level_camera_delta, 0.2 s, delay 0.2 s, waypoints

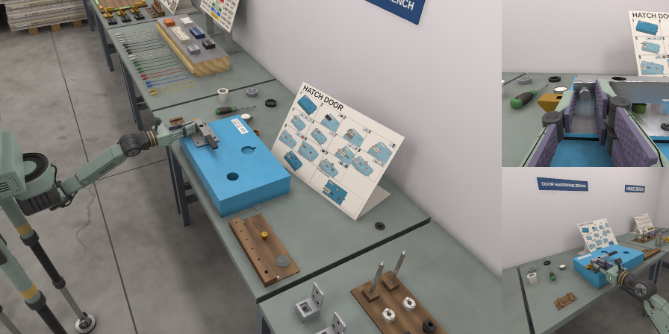R -249 918 1270, 88 -1 48, 48 0 -88, 22. Base. Camera 1042, 0 67 74, 100 0 0

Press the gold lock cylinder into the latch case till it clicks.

R491500495500499501500 B500500500
